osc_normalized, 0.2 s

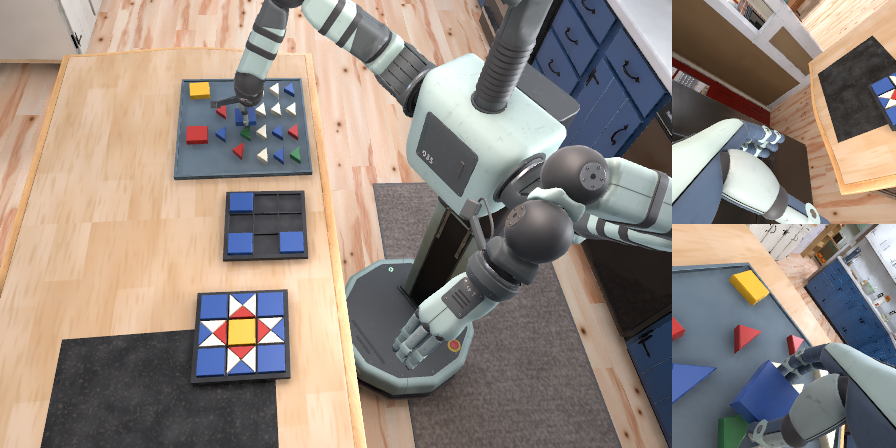R 325 -539 59, 2 -1 -100, -44 -90 0, 52, tips 13 6 105, 20 70 106, 5 70 105, -8 35 48. L 474 281 412, 0 1 -100, -100 0 0, 81, tips 13 10 103, 18 -89 104, 3 -89 105, -11 -90 102. Base. Camera 760 390 1021, -38 -42 -82, -82 57 8

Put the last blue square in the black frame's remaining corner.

[0.044, 0.321, 0.005, -0.001, -0.002, -0.018, 0.07, 0.000, 0.000, 0.000, 0.000, 0.000, 0.000, 0.000, 0.000, 0.000, 0.000, 0.000, 0.000, 0.000, 0.000, 0.000, 0.000, 0.000, 0.000, -1.00, 0.000, 0.000, 0.000, 0.000, 0.000, 0.000, 0.000, 0.000, 0.000, 0.000, 0.000, 0.000, 0.000, 0.000, 0.000]
